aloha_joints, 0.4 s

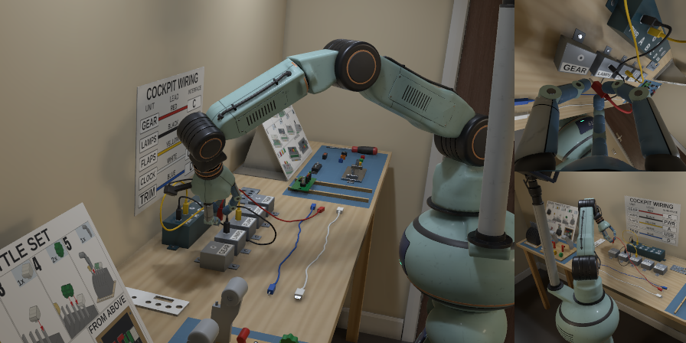R joints -39 55 62 -30 85 139, 508 259 132, 0 -59 -80, -1 -80 59, 18, tips 0 -25 147, 12 5 145, -12 4 145. Torso joints 319. Base. Camera 95 1558 636, 24 -93 -29, -96 -27 7
[-0.673, 0.967, 1.082, -0.530, 1.486, 2.433, 0.12, 0.000, -0.025, 0.147, 0.012, 0.005, 0.145, -0.012, 0.004, 0.145, 0.319, 0.000, 0.000, 0.000]

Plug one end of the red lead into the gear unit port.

[-0.699, 1.149, 0.861, -0.637, 1.660, 2.424, 0.02, 0.000, -0.024, 0.147, 0.002, 0.004, 0.141, -0.002, 0.003, 0.141, 0.319, 0.000, 0.000, 0.000]
